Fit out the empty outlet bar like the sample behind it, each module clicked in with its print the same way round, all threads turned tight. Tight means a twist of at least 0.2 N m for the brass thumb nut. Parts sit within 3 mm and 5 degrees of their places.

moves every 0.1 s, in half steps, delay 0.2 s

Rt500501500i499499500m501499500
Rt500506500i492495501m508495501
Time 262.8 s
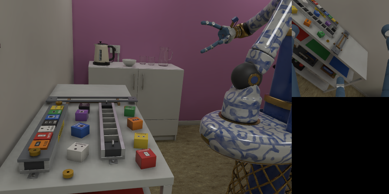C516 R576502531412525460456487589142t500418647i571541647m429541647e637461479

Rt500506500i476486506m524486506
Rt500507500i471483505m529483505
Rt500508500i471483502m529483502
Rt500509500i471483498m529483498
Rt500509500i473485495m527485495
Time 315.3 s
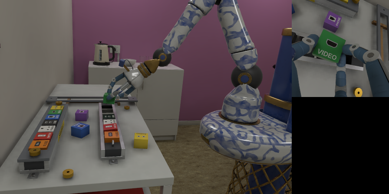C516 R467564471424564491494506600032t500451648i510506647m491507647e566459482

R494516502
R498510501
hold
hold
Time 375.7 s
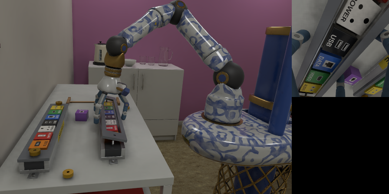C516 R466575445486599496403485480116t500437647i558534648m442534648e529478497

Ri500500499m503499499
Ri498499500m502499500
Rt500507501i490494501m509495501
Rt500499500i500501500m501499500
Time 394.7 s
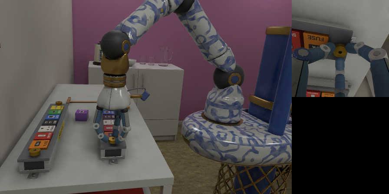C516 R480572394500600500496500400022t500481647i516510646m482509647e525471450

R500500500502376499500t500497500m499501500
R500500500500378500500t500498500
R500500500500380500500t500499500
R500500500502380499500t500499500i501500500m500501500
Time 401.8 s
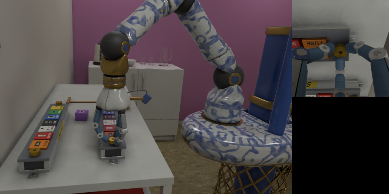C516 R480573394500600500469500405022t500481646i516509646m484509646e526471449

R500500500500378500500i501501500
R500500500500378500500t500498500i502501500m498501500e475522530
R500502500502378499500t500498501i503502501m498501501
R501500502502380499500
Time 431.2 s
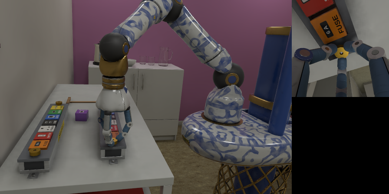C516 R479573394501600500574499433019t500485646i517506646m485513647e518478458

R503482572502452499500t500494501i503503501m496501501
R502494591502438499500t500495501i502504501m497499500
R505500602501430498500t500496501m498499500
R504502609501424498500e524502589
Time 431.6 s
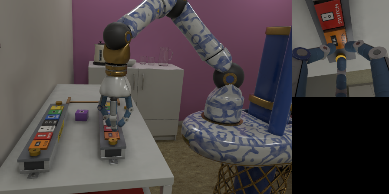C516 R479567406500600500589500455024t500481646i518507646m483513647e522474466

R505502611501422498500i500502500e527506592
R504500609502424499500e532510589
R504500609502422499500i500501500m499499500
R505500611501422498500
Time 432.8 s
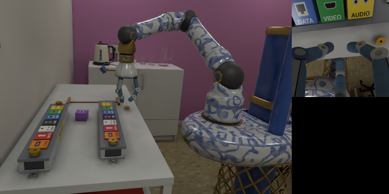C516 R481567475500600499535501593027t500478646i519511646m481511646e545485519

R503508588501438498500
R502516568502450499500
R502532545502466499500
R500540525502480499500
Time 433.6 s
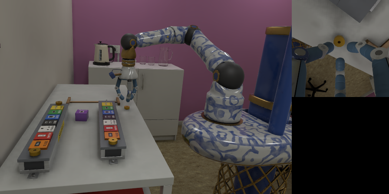C516 R482575500500600500474500597027t500478646i519511646m481511646e555500533

hold
R499510498t500498500i501501500m499501500
R499520496498498501500t500495500i505503500m496503500
R499530496t500495500m496503500
R501534498e494524508
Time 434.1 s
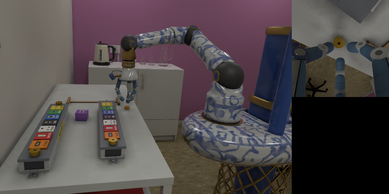C516 R482577500500600500475500597028t500478646i519511646m481511646e555500534

R499528498
R499518498
hold
hold
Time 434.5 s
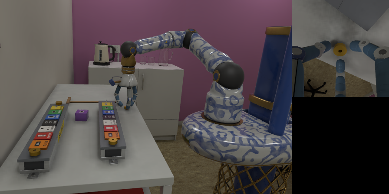C516 R482583500500600499474501597038t500473646i523514646m477513647e554505535

hold
Rt500505500i496497500m505497500
Rt500511500i491494500m509494500
Rt500511500i490494500m510494500
Rt500503500i497498500m502499500
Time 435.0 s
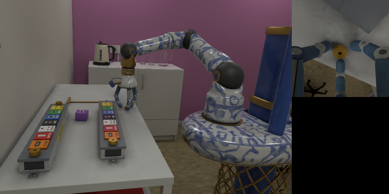C516 R482584499500600499474501597036t500474646i523513646m478513647e553505535

Rt500502498i496498497m505497497
Rt500504497i494497496m507496495
R500494500t500506497i493496496m508495496
R500480500t500506498i493496498
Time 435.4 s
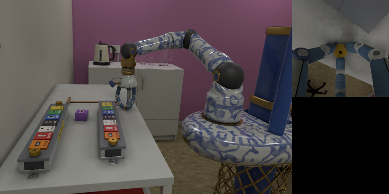C516 R482584499500600499474501597022t500481647i517510647m483510647e554505535

R500460500500498500500
R500440500t500506498
R495428497500490500500i493496497m507495497
R490426494500476500500
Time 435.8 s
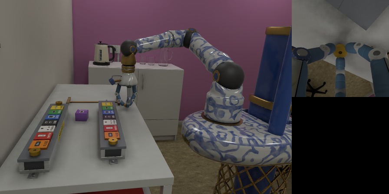C516 R481580499500600499473501596021t500482646i516509646m484509646e554503534

R481440491502458499500
R472466489501440498500e470512496
R465484485499424498500e458528497
R460494484499416498500e453532496
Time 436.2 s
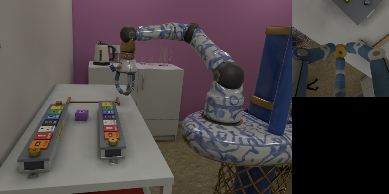C516 R479566499499600500458500591021t500482646i516509647m484509646e554498532

R458498484500410500500
R458500482500410500500
R460500484502410499500
R460498482502410499500
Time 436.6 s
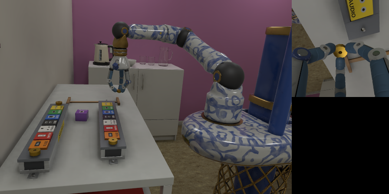C516 R472564495500600499414501551021t500482646i516509647m484509646e545504531

R463498485500418500500
R468500488500430500500e468522488
R475502490501446502500
R483506492501464502500i493495496m507494496
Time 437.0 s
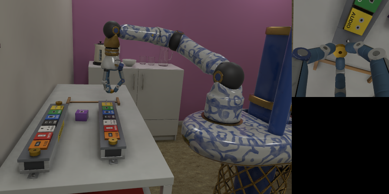C516 R463564492501600500400501490021t500482646i516509647m484509646e536508527

R493506496500480500500
R498502499
hold
hold
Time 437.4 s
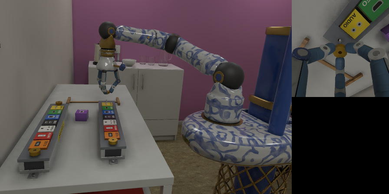C516 R460565490500600500408500462020t500482646i516509646m484508646e532511526

hold
R500508500
R502518499
R502522499
R501522502
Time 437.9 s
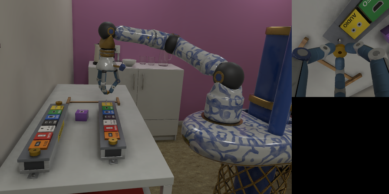C516 R459565490500600500408500461020t500481646i516509646m484508646e532511526

R501518502
R500514500t500507497i495495497m508496497
R500510500
R500508500
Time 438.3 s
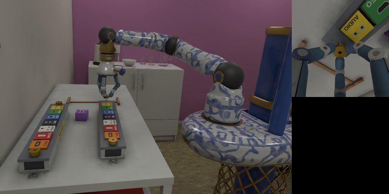C516 R460570490500600500408500462020t500481646i516509646m484508646e532513527

R500506500
Ri493495497m506494497
hold
hold
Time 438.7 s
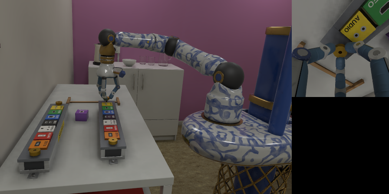C516 R460572490500600500408500462020t500482646i517508646m485509646e532514527

R500504500501548502500t500510496i490494495m510493495
R500508500501598502500i489493494m511492494e504490499
R502506499501620502500e501488498
R500502500498620501500t500510495
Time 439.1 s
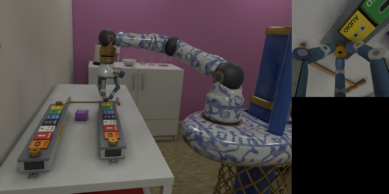C516 R460573490500600500404500473020t500482646i516508646m484508646e532513527

R499500498499622502500
R501500498501622502500e502478493
R501500498501622502500
R499500498499620502500
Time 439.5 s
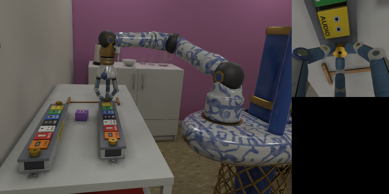C516 R460573490500600500418500557020t500482646i516508646m484509646e533509526

R499500498499620502500
R499500498498620501500e501478489
R499500498498620501500
R499500498501622502500
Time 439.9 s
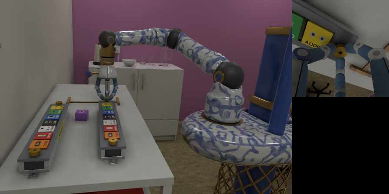C516 R460573490500600500492500600020t500482646i516509646m484509646e534504524

R499500498501622502500e503472487
R499500498501620502500
R499500498501620502500
R499500498501622502500
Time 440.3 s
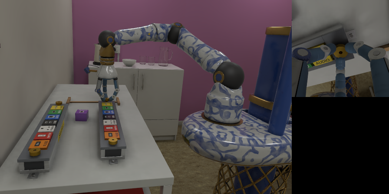C516 R460573490500600500572500570020t500483646i517508646m485509646e534498521

R500502500499622502500e504474482
R500502500499622502500
R500500500500622500500
R502500499500622500500i488494494m509490494
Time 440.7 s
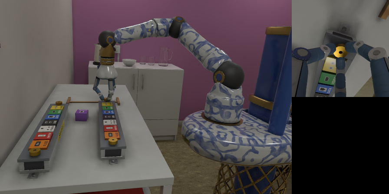C516 R460573490500600500599500490020t500482646i517508646m485509646e535492517

R502502499500622500500e500472475
R502502499501622502500
R500500500500620500500i489495495m510492495
R502500499500622500500
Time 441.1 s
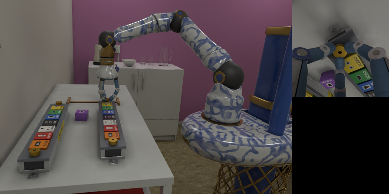C516 R460573490500600500555500416020t500481646i516507646m484507646e535485512

R502502499500620500500e499478471
R502502499501620502500i491494496
R501500498500620500500
R501500498500614500500
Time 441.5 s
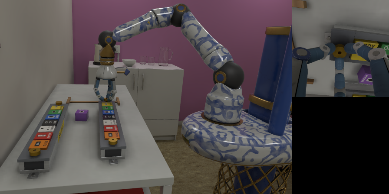C516 R459573490500600500470500405020t500481646i515508645m483507646e534480505

R502502499500572500500
R504502499500528500500i492493496m512493494
hold
hold
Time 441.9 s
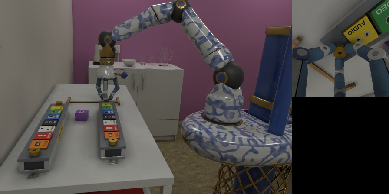C516 R459573490500600501414500449020t500482646i515509646m483507647e534476499

R502498499t500508497i494494496m509494495
R500494500500490500500t500503499i498498499m503498499
R500492500500448500500t500499500i501500500m499500500e503510520
R500494500499404498500t500499500i501500500m499501500e505518534
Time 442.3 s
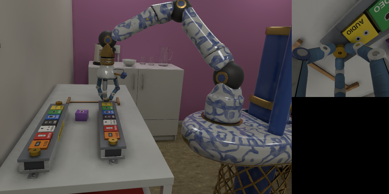C516 R459573490500600500412500452020t500482646i515509646m483508647e534476498

R501496502499382498500t500499500i502501500m498501500
R500500500499378498500t500498500m498502500
R500500500500378500500t500497500i503502500m497502500
R500500500500378500500t500498500m498502500e503530534
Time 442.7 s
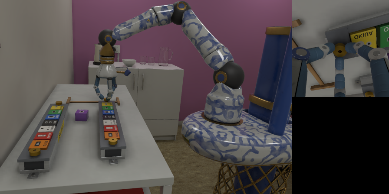C516 R459572490500600500452500412023t500480646i516509646m482509647e534478504

R500500500500378500500i502501500
R500500500499378498500t500499500m500501500
R500500500501378498500i501501500
R500500500502378499500e500532529
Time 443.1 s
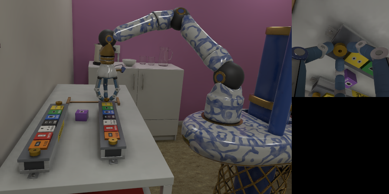C516 R459572490500600500538500408029t500478646i519511646m479511647e535484511

R500500500500380500500
R500500500499378498500
R500500500499380498500
R500500500500378500500e498534523
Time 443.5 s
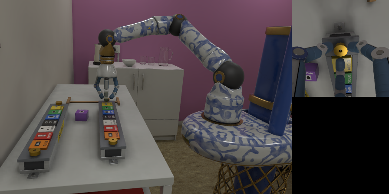C516 R459572490500600500596500471030t500477646i520512646m480511647e535491516

R500500500500378500500
R500500500499378498500
R500500500501378498500
R500500500502378499500e498532515
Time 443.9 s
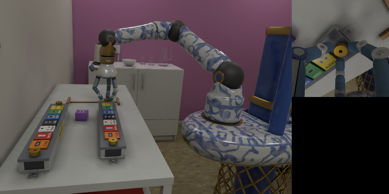C516 R459572490500600500583500556030t500477646i520512646m480511647e534497521

R500500500499378498500
R500500500499378498500
R499498498499378498500
R501500498499376498500e496526509
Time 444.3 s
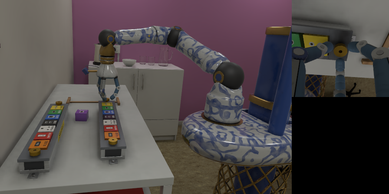C516 R460572490500600500509500600030t500477646i520512646m480511647e534504524

R500500500501378498500
R501500502502378499500e496528509
R500500500500378500500
R500500500499378498500
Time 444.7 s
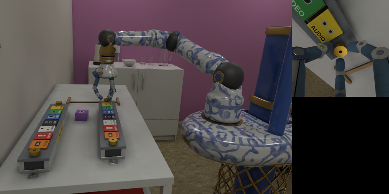C516 R460572490500600500428500570030t500477646i520512646m480511647e533508526

R500502500501378498500
R499504498501386498500e495524503
R500504500502426499500
R500502500500472500500
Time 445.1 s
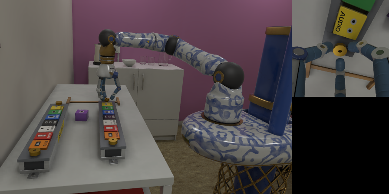C516 R460572490500600500401500489030t500477646i520512646m480511647e533513527

hold
hold
R500504500500506500500t500502500i498499500m503499499
R502506499499516498500t500508500i493496500m505497499
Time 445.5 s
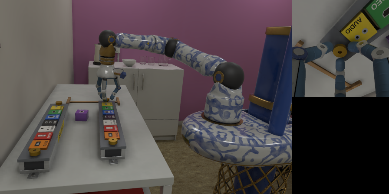C516 R460573490500600500410500457030t500477646i520512646m480511647e532516528

R502504499499556498500t500510500i492495500m505498500
R500500500500596500500t500505500i496497500m501499500
R500500500501618502500t500502499i498499499m502499499e503484497
R498500501501622502500t500505497i493496496m507495496
